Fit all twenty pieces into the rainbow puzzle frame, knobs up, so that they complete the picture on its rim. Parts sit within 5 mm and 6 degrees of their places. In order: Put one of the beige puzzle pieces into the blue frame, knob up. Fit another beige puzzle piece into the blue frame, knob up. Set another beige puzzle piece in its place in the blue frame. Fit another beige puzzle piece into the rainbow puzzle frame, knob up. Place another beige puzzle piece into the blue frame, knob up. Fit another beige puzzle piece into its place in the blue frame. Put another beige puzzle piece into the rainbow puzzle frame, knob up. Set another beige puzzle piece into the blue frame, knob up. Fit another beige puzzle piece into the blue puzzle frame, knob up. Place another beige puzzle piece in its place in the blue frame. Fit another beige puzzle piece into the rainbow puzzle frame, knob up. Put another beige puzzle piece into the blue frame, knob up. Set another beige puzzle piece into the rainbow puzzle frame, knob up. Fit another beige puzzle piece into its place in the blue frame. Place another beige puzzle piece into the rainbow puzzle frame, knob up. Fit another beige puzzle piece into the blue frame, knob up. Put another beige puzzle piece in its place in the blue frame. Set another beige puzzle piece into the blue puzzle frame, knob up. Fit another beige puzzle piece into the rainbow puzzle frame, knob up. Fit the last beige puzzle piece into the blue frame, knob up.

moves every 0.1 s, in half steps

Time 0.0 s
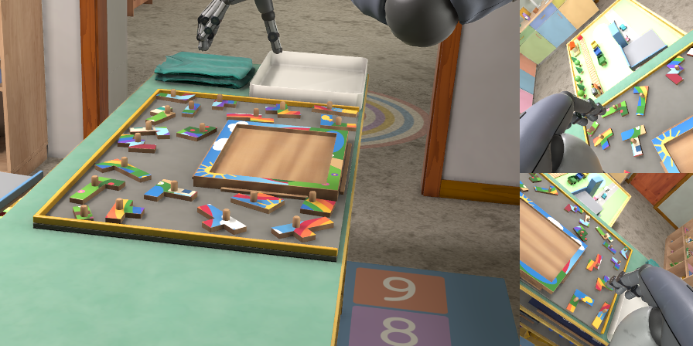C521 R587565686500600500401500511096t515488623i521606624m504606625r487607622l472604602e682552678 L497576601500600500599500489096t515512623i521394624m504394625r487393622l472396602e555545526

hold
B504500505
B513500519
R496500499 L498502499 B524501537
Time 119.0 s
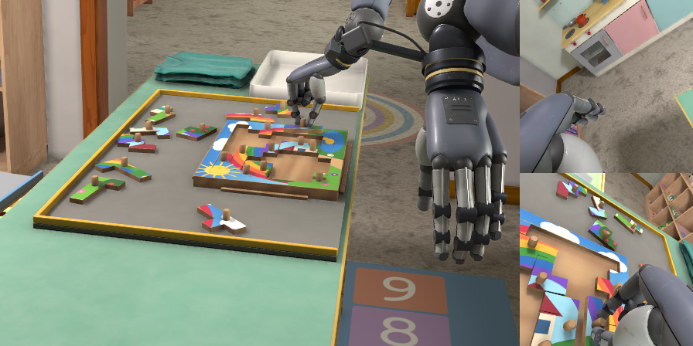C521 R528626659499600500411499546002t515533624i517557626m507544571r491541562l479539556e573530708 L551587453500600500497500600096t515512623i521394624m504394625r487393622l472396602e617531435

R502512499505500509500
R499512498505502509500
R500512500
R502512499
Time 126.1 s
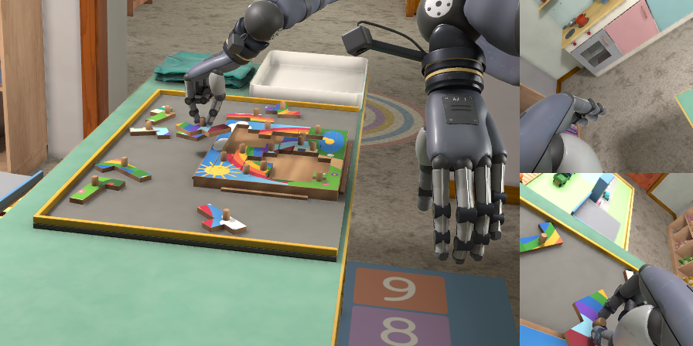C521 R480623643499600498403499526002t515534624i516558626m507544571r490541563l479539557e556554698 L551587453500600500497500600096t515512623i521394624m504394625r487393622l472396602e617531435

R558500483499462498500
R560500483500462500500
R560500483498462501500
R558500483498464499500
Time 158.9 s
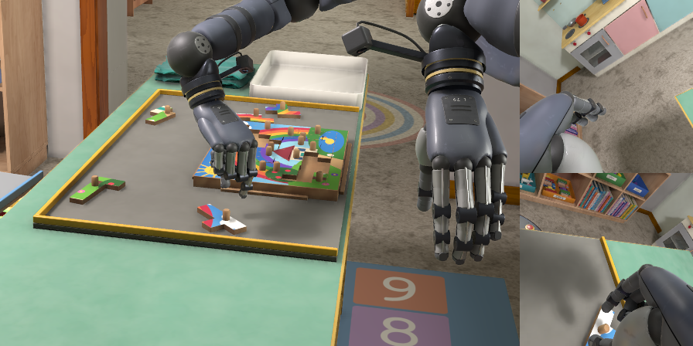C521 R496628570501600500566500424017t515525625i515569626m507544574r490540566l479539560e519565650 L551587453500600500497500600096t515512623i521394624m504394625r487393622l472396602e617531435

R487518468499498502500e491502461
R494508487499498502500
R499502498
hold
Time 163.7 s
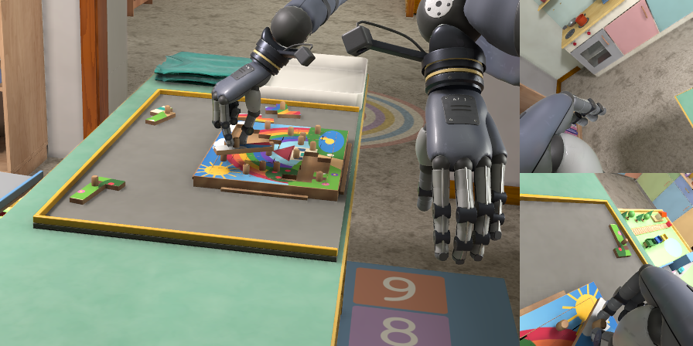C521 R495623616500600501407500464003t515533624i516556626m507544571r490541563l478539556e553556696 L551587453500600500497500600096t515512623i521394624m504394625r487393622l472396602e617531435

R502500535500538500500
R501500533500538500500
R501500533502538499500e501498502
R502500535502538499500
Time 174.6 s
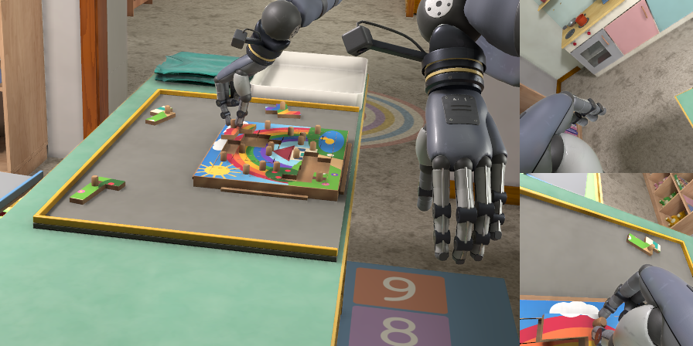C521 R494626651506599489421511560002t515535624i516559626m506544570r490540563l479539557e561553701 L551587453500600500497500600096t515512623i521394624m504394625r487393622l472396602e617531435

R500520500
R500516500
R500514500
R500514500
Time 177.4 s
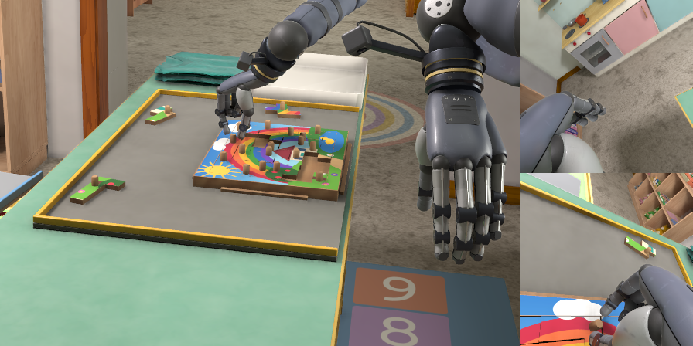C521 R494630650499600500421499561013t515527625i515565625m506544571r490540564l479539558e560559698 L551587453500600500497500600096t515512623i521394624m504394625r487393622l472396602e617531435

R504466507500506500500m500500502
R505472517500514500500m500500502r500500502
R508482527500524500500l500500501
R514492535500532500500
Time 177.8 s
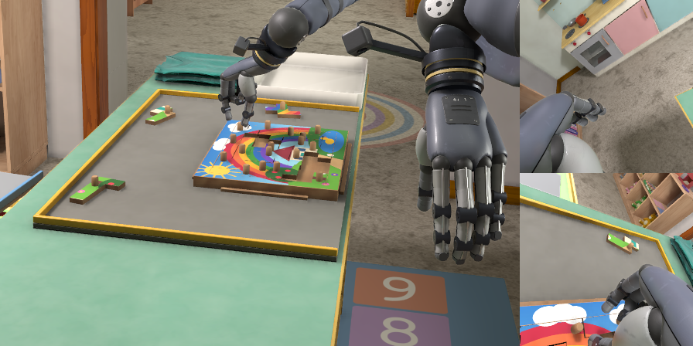C521 R495625655499600500430499571016t515525625i515569625m506544574r490540566l479539559e560556700 L551587453500600500497500600096t515512623i521394624m504394625r487393622l472396602e617531435

R515498539500534500500m500500501
R516500541500536500500
R516502541499538498500
R514500542499538498500e501488504
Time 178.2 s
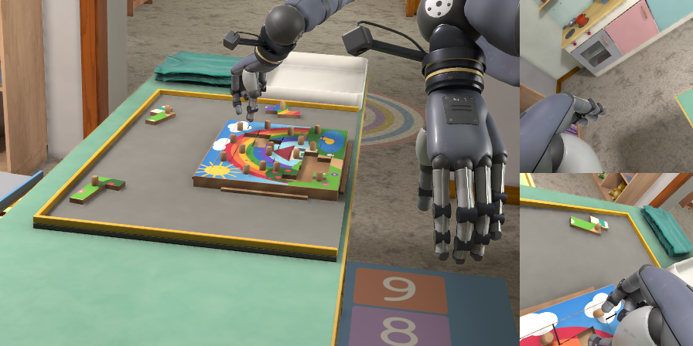C521 R499625664499600499452500588017t515525625i515569625m506544574r490540566l479539560e562555701 L551587453500600500497500600096t515512623i521394624m504394625r487393622l472396602e617531435

R514500542502536499500
R517500543502536499500
R518500543500536500500
R516498541500536500500
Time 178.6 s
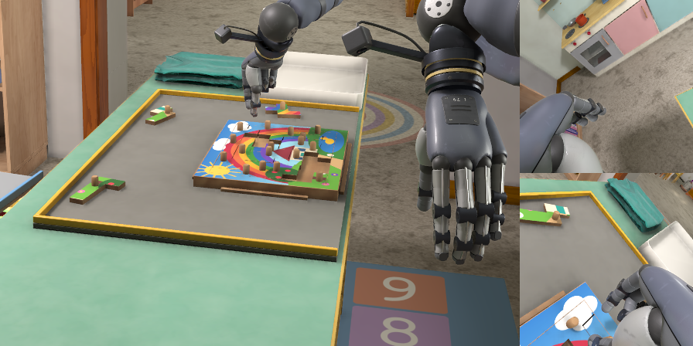C521 R502625673499600500478500598017t515525625i515569625m506544574r490540566l479539560e563552702 L551587453500600500497500600096t515512623i521394624m504394625r487393622l472396602e617531435

R516500541500536500500
R516500541499536498500
R514500542499538498500
R514500542500538500500
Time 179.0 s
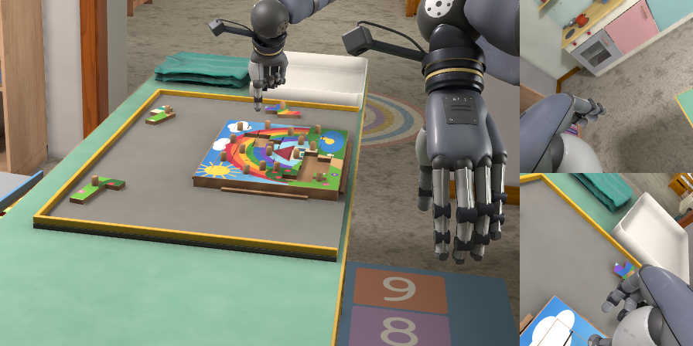C521 R506625682499600500507500600017t515525625i515569625m506544574r490540566l479539560e564550703 L551587453500600500497500600096t515512623i521394624m504394625r487393622l472396602e617531435

R516500541500536500500
R516498541502536499500
R516498541502536499500
R516500541500536500500
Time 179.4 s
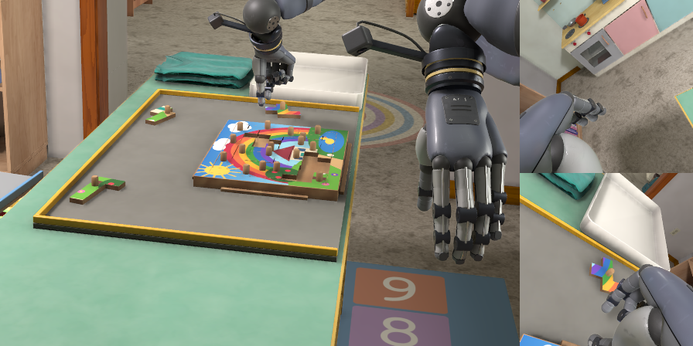C521 R509625692499600501534500594017t515525625i515569625m506544574r490540566l479539560e565548704 L551587453500600500497500600096t515512623i521394624m504394625r487393622l472396602e617531435

R516500541500536500500
R517500543500536500500
R517500543499536498500
R514500542499536498500
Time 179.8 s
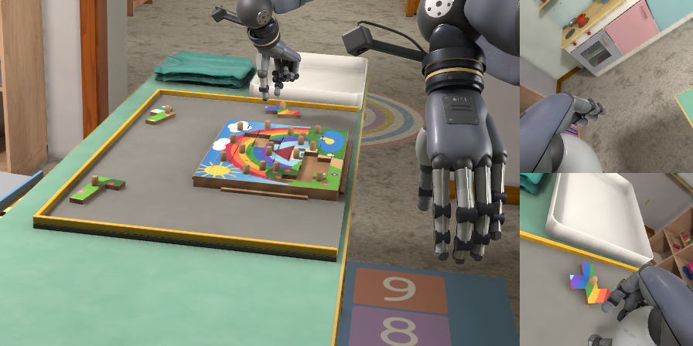C521 R513625701500600500558500581017t515525625i515569625m506544574r490540566l479539560e566545705 L551587453500600500497500600096t515512623i521394624m504394625r487393622l472396602e617531435

R514500542500536500500
R516500541500538500500
R516500541500538500500
R516502541500536500500
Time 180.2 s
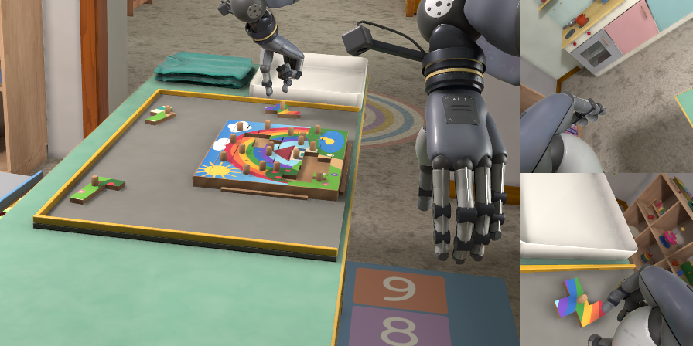C521 R516625710500600500579500561017t515525625i515569625m506544574r490540566l479539560e567544705 L551587453500600500497500600096t515512623i521394624m504394625r487393622l472396602e617531435

R516506541500536500500
R515516537500534500500
R514524533500530500500
R509522524500520500500
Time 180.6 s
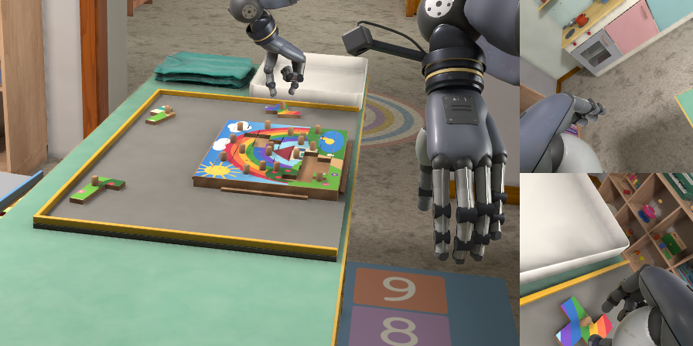C521 R519629718500600500591500540017t515525625i515569625m506544574r490540566l479539560e567546705 L551587453500600500497500600096t515512623i521394624m504394625r487393622l472396602e617531435

R504516515500512500500
R504510505500506500500
hold
R500498500
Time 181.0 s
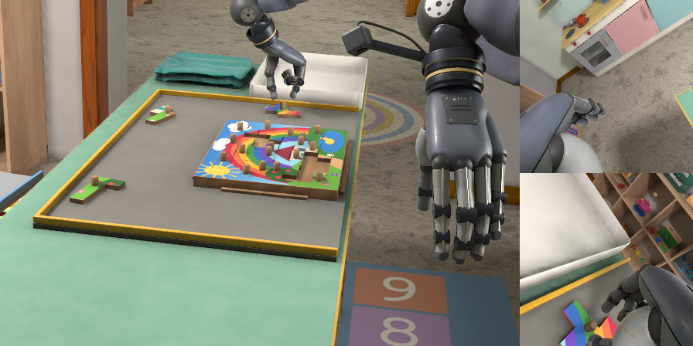C521 R520630719500600500593500537017t515525625i515569625m506544574r490540566l479539560e566547705 L551587453500600500497500600096t515512623i521394624m504394625r487393622l472396602e617531435

hold
hold
hold
R501512502t500506500i500495500
R501524502
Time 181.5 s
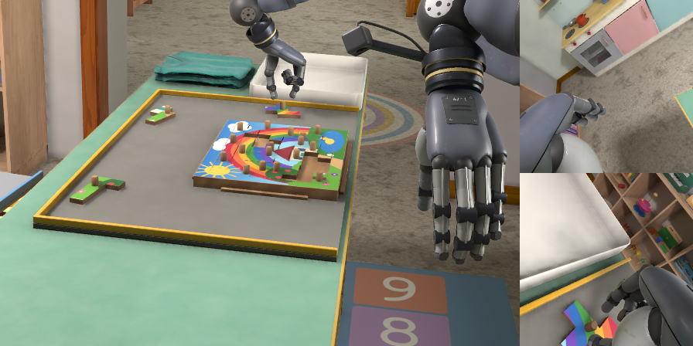C521 R520631719500600500593500537015t515526625i515568625m506544574r490540566l479539560e566548704 L551587453500600500497500600096t515512623i521394624m504394625r487393622l472396602e617531435

R500528500t500506500i500495500
R499522498t500505500i501495500
R500512500t500505500i501495500
Rt500505500i501495500
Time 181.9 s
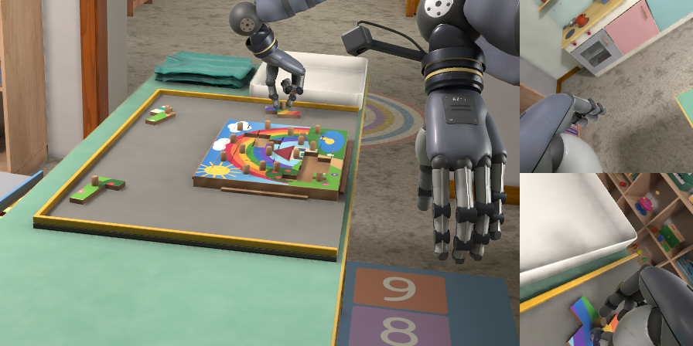C521 R519636719500600500593500537004t515533625i516561626m506544574r490540566l479539560e566551703 L551587453500600500497500600096t515512623i521394624m504394625r487393622l472396602e617531435

Rt500505500i500495500
Rt499506500i500495500
Rt500504498i500496498m500500499r500500499l500500499
Rm500500497r500500498l500500498
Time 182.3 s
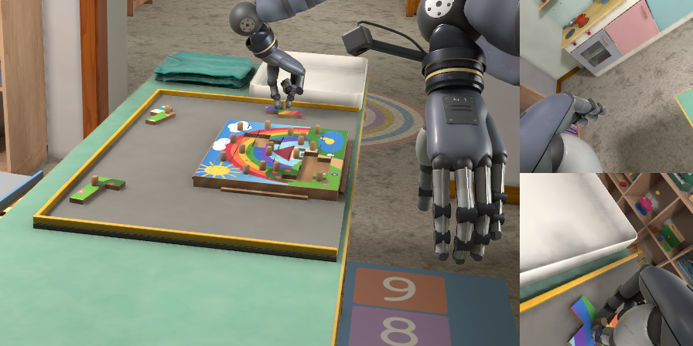C521 R519636719500600500593500537001t515536625i516559626m506544574r490540566l479539559e566551703 L551587453500600500497500600096t515512623i521394624m504394625r487393622l472396602e617531435

R500498500r500500497l500500497
R500490500m500500497
R500480500i500498500r500501498
R501466498500498500500
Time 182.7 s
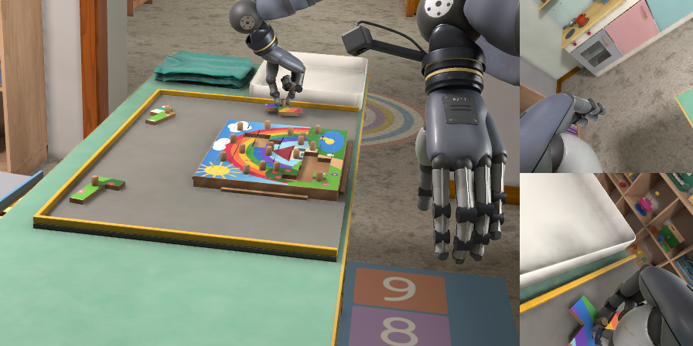C521 R519634719500600500593500537001t515536624i516559625m506544571r490540563l478539557e566550704 L551587453500600500497500600096t515512623i521394624m504394625r487393622l472396602e617531435

R501456496500494500500t501503500
R499456488500484500500
R496460480500474500500
R495472474498468499500
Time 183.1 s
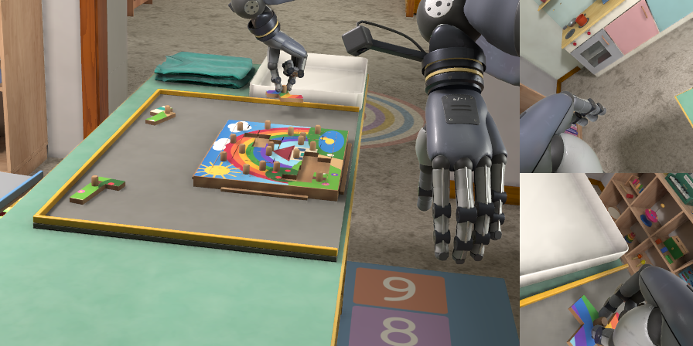C521 R519625717500600500588500548001t515536625i516559626m506544571r490541562l478539557e568542706 L551587453500600500497500600096t515512623i521394624m504394625r487393622l472396602e617531435

R494486473498464499500t500502499
R494496473498462499500
R494498473498462501500
R494500471498462501500
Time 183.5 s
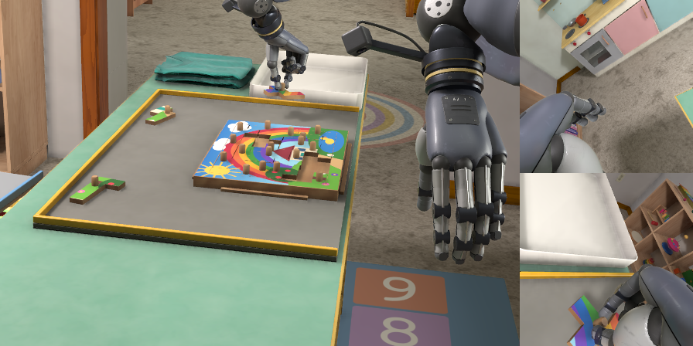C521 R518623711501600499571501570001t515535624i516559626m506544570r490541562l478539557e569538707 L551587453500600500497500600096t515512623i521394624m504394625r487393622l472396602e617531435

R494500471499462498500
R494500471499462498500
R494500471498462499500
R496500470498462501500r500500501
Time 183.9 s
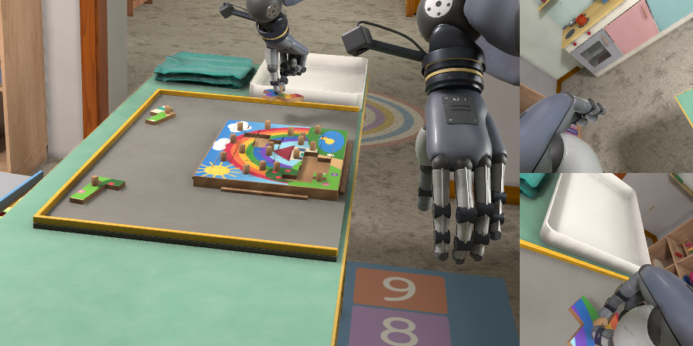C521 R516623704502600498548501588001t515535624i516559626m506544570r490541562l478539557e569537707 L551587453500600500497500600096t515512623i521394624m504394625r487393622l472396602e617531435

R496500470500460500500
R494500471499460498500
R494498473499462498500
R494500473499462498500
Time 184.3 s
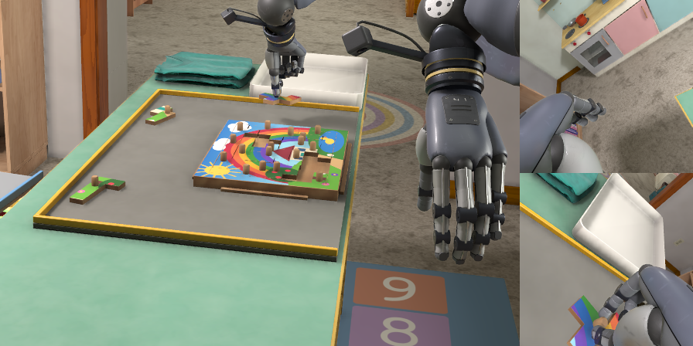C521 R515623698503600499519501598001t515535624i516559626m506544570r490541563l478539557e570535707 L551587453500600500497500600096t515512623i521394624m504394625r487393622l472396602e617531435

R494500471499462498500
R494500471498462501500
R496500470498462501500
R496500470499462498500
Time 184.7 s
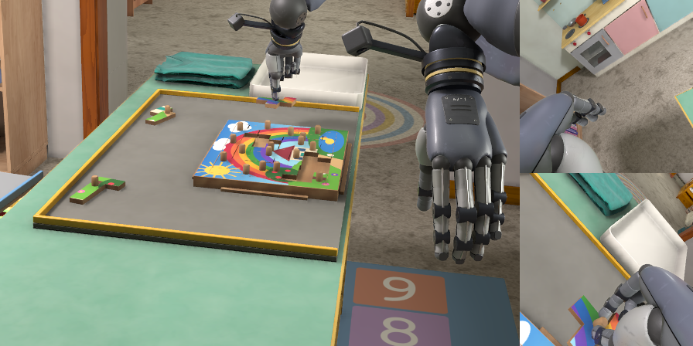C521 R514623691505600499490501599001t515535624i516559626m506544570r490541563l478539557e570534708 L551587453500600500497500600096t515512623i521394624m504394625r487393622l472396602e617531435

R494500471499462498500
R494500471499462498500
R496500470500462500500
R496498470500462500500
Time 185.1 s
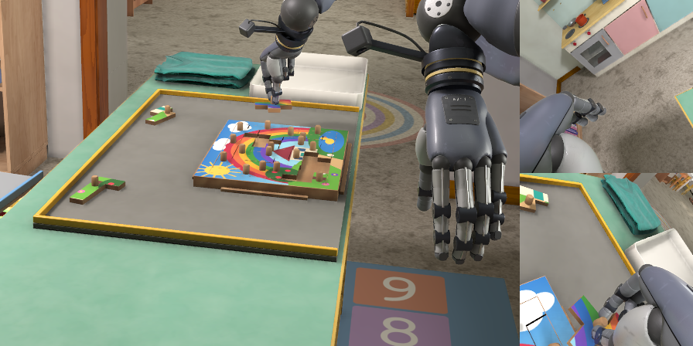C521 R513623685506600501462501592001t515535624i516559626m506544570r490541563l478539557e571532708 L551587453500600500497500600096t515512623i521394624m504394625r487393622l472396602e617531435

R494498471499462498500
R494500471499462498500
R496502472500462500500
R496500472502462499500
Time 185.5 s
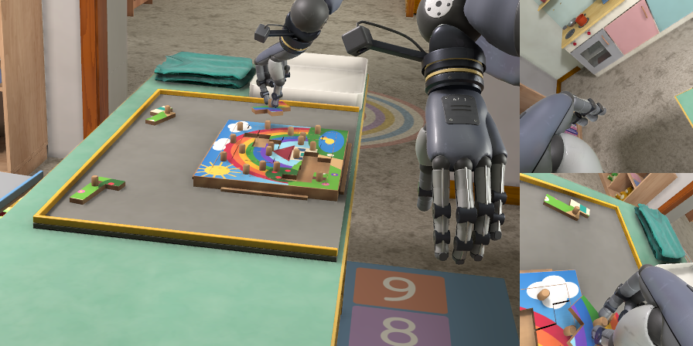C521 R512623678506600503437502577001t515535624i516559626m506544570r490541563l478539557e571531708 L551587453500600500497500600096t515512623i521394624m504394625r487393622l472396602e617531435

R494498471501462498500
R494500471499462498500
R496500470500460500500
R496500470500462500500
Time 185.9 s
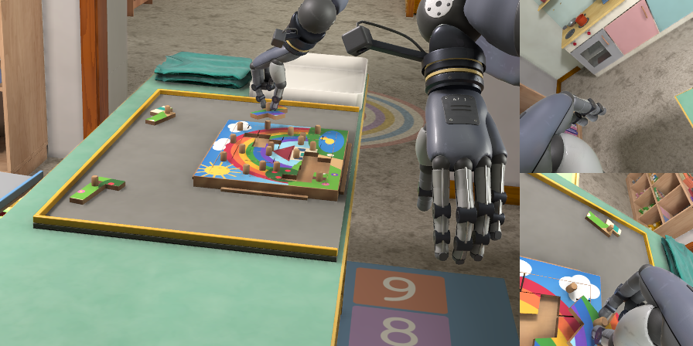C521 R510623672506600506417502555001t515535624i516559626m506544570r490541563l478539557e571529708 L551587453500600500497500600096t515512623i521394624m504394625r487393622l472396602e617531435

R494500471500462500500
R494500471500462500500
R496500470502462499500
R496500470502462499500
